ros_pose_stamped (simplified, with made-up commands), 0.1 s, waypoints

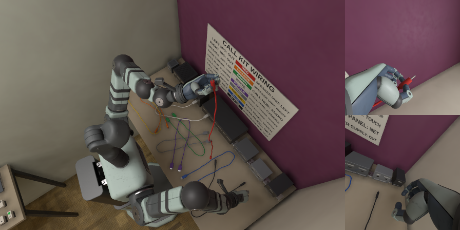R 484 -298 207, 8 20 -98, 94 -34 1, 11, tips 14 23 90, 15 56 91, 6 37 62, -8 34 55. L 441 -38 849, 28 -77 57, -94 -35 0, 2, tips 16 -28 90, 16 -47 92, 5 -38 52, -9 -36 47. Base. Camera 238 -322 1411, 9 41 -91, 91 -39 -9
right_pose: {position: {x: 0.4842, y: -0.2984, z: 0.2068}, orientation: {x: -0.812, y: -0.573, z: -0.092, w: 0.061}}
right_gripper: {position: 0.0109}
right_thumb: {thumb_x: 0.0143, thumb_y: 0.0228, thumb_z: 0.0901}
right_index: {index_x: 0.0147, index_y: 0.0558, index_z: 0.0914}
right_middle: {middle_x: 0.0055, middle_y: 0.0369, middle_z: 0.0618}
right_ring: {ring_x: -0.0082, ring_y: 0.0338, ring_z: 0.0551}
left_pose: {position: {x: 0.4407, y: -0.0378, z: 0.8494}, orientation: {x: 0.379, y: -0.265, z: 0.728, w: 0.506}}
left_gripper: {position: 0.0021}
left_thumb: {thumb_x: 0.0163, thumb_y: -0.0279, thumb_z: 0.0901}
left_index: {index_x: 0.0161, index_y: -0.0473, index_z: 0.0917}
left_middle: {middle_x: 0.0052, middle_y: -0.0380, middle_z: 0.0523}
left_ring: {ring_x: -0.0088, ring_y: -0.0363, ring_z: 0.0466}
base: {forward: 0.0000, left: 0.0000, turn_left: 0.000}

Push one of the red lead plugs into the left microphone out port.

right_pose: {position: {x: 0.4842, y: -0.2980, z: 0.2069}, orientation: {x: -0.812, y: -0.573, z: -0.092, w: 0.061}}
right_gripper: {position: 0.0107}
right_thumb: {thumb_x: 0.0143, thumb_y: 0.0230, thumb_z: 0.0901}
right_index: {index_x: 0.0147, index_y: 0.0567, index_z: 0.0913}
right_middle: {middle_x: 0.0055, middle_y: 0.0361, middle_z: 0.0611}
right_ring: {ring_x: -0.0083, ring_y: 0.0338, ring_z: 0.0552}
left_pose: {position: {x: 0.4416, y: -0.0373, z: 0.8498}, orientation: {x: 0.380, y: -0.268, z: 0.727, w: 0.505}}
left_gripper: {position: 0.0010}
left_thumb: {thumb_x: 0.0170, thumb_y: -0.0338, thumb_z: 0.0876}
left_index: {index_x: 0.0170, index_y: -0.0409, index_z: 0.0882}
left_middle: {middle_x: 0.0052, middle_y: -0.0372, middle_z: 0.0530}
left_ring: {ring_x: -0.0088, ring_y: -0.0359, ring_z: 0.0470}
base: {forward: 0.0001, left: 0.0001, turn_left: 0.000}
